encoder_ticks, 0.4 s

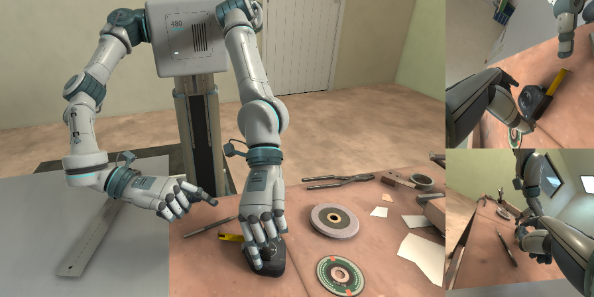R joints 56 27 124 52 -42 -61 -57, 674 -51 43, 12 49 -87, 37 79 49, 0, tips 33 78 94, 29 110 116, 5 29 74, -8 26 69, -19 29 64. L joints 102 -20 -21 47 -125 20 109, 775 85 50, 25 24 -94, -83 55 -8, 51, tips 15 1 122, 16 -95 121, 6 -36 87, -9 -31 78, -18 -32 70. Torso joints 710. Camera 1092 -13 442, -86 9 -51, 13 99 -6
2687,2351,3454,2645,1570,1355,1399,0,33,78,94,29,110,116,5,29,74,-8,26,69,-19,29,64,3211,1817,1803,2580,627,2274,3284,51,15,1,122,16,-95,121,6,-36,87,-9,-31,78,-18,-32,70,710

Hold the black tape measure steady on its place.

2687,2352,3454,2645,1570,1355,1399,0,33,79,95,29,111,115,5,29,74,-8,26,68,-19,29,65,3161,1828,1792,2533,623,2263,3295,51,15,1,121,16,-95,121,6,-37,87,-9,-31,77,-18,-32,70,710
